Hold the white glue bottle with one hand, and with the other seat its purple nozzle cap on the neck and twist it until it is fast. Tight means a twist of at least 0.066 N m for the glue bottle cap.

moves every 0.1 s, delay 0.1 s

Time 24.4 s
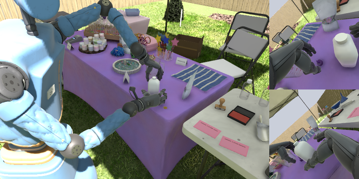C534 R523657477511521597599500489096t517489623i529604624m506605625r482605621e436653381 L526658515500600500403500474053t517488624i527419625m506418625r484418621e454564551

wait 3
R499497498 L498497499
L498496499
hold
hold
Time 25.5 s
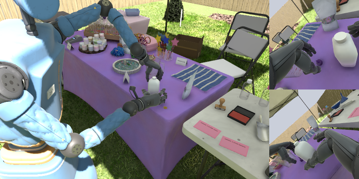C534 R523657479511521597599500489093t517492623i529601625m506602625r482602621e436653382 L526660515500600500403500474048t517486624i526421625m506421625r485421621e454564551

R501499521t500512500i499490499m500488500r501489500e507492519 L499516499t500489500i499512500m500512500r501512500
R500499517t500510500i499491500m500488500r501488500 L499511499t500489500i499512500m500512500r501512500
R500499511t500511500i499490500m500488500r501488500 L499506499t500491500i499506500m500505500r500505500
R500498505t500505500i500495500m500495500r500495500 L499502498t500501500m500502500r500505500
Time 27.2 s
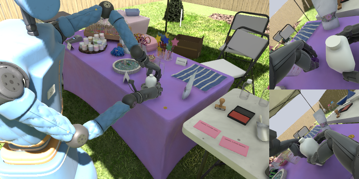C534 R516655495503521598600500497057t516510624i527582625m506582625r484581621e440649390 L526657515500600499405500470018t516472623i525437625m506436625r487443621e453562551

R470498521500488501500e520487492 L495451498500493500500t502487497i499508498e488481504
R474501517500490500500e514490498 L486455496500493500500e486488508
R480503513500493500500e508493502 L476461492501494501500t503485496i499509497m500506498e486487507
R487504507e502497503 L466474488501494501500t503483495i499510496m500507497
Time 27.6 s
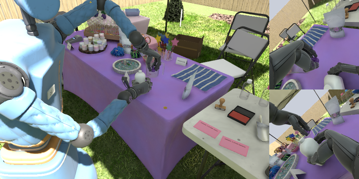C534 R505655503488521597599500512057t516509624i527582625m506582625r484581621e445646388 L524639515501600499408500461019t516472623i525437625m506436625r487443621e448555554

R492503504t503519498r500497500 L459488486500494500500t503482495i499511496
L461499487500495500500
R498498500 L467504489500495501500
L477505492
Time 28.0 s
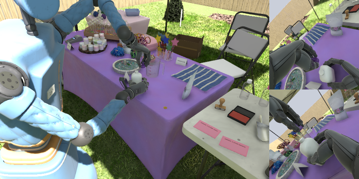C534 R501657506486521597599500515057t516510624i527582625m506582625r484581621e444646389 L508633509501600499412500453018t517472623i525437625m506436625r487443621e443551556

L485503495500498500500t503485496i499509498m500505498
L492501497t502488497i499507498
hold
hold
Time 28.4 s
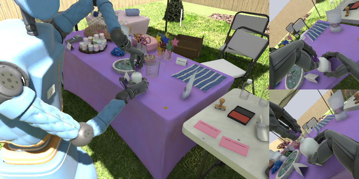C534 R501657506486521597599500515057t517510624i527583625m506582625r484581621e444646389 L501635507501600499414500450018t517472624i525437625m506436625r487443621e443551556

R499498499
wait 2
L499501499
L499503499
L499504499
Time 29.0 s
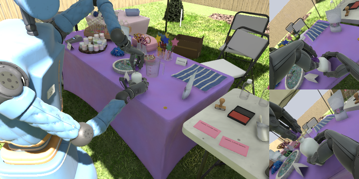C534 R501657506486521597599500515057t517510624i527582625m506582625r484581621e444646389 L501635507500600499414500450019t517472624i525437625m506436625r487443621e443551556

L499503499t502489497m500504498
L499504499
L499504499
L499504500i500507498m500504499
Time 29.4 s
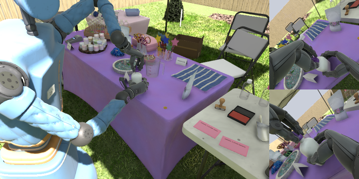C534 R501657506486521597599500515057t517510624i527582625m506582625r484581621e444646389 L501638507500600499414500450019t517472624i525437625m506436624r487443621e444552555

L499503500
hold
L499499499
hold
hold
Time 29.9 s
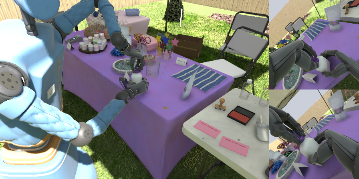C534 R501657506486521597599500515057t517509624i527582625m506582625r484581621e444646389 L501639507500600499413500450019t517472623i525437625m506436625r487443621e445553555

L499499499500512500500
L499499499500524500500t501488497
L498499500500532500500t501486496i499508497m500505498
L498499499500536500500t501484496i499509497
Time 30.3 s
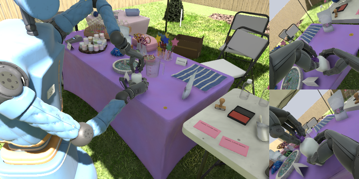C534 R501657506486521597599500515057t517509624i527582625m506582625r484581621e444646389 L501639507500600499404500472019t517472623i525437625m506436625r487443621e441554559

L499499499500538500500
L499499499500538500500t502485496
L498499499500532499500m500506498e492494501
L498500499500525499500
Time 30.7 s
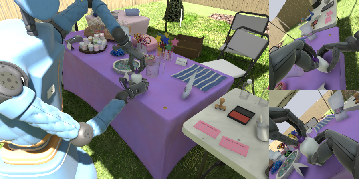C534 R501657506486521597599500515057t517509624i527582625m506582625r484581621e444647389 L500639507500600499404500528018t517472623i525437625m506436624r487443621e431556567

L498500499500523500500
L499499499500521500500
L499499500501518500500
L499499500501516500500
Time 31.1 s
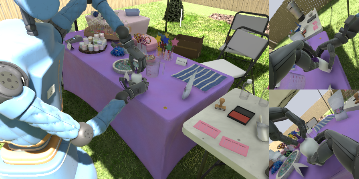C534 R501657506486521597599500515057t517509624i527582625m506582625r484581621e444647389 L500639507500600500420500560018t517472623i525437625m506436624r487443621e431549563

L499499499500517500500t502490498i500506499m500504499
L498499499500518500500t502488497i500507498
L498500499500522500500t502486496i499508497m500505498
L498500499500527500500t501484496i499509497
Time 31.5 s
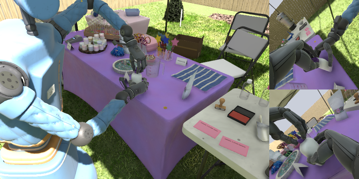C534 R501657506486521597599500515057t517509624i527582625m506582625r484581621e444647389 L500639507500600500437500577019t517472624i525437625m506436625r487443621e430558568

L498499500500531500500
L498499499500538500500t501485496
L498499499500544499500m500506498
L499499499500548499500
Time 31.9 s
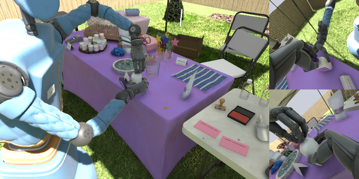C534 R501657506486521597599500515057t517509624i527582625m506582625r484581621e444647389 L500640507500600500484500599018t517471624i525437625m506436624r487443621e435567568

L499499499500552499500
L499499499500554500500
L499500500501554500500
L499500500501554499500
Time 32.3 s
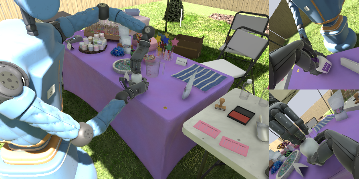C534 R501657506486521597599500515057t517509624i527582625m506582625r484581621e444647389 L500640508500600499559501581018t517471624i525437625m506436625r487443621e450570558

L499499500501554499500
L499499500501553500500
L499499499501553500500
L499499500501554499500e513503480
